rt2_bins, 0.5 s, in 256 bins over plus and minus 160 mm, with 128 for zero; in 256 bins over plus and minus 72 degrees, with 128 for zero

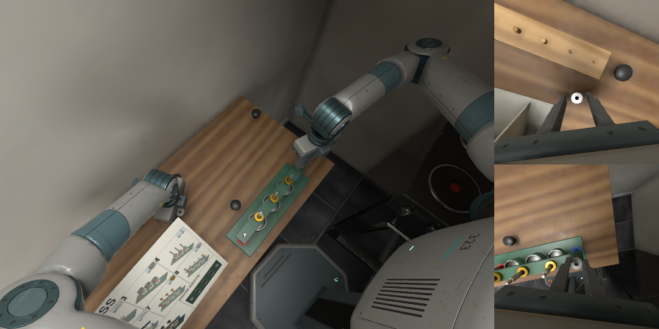R 423 -197 137, 0 0 -100, -26 -97 0, 29. L 605 196 27, 0 0 -100, 57 -82 0, 51. Base. Camera 333 211 876, 26 -33 -91, -70 -72 6

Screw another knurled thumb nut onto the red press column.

0 128 129 121 128 128 128 253 128 127 126 128 128 128 154 128 128 128
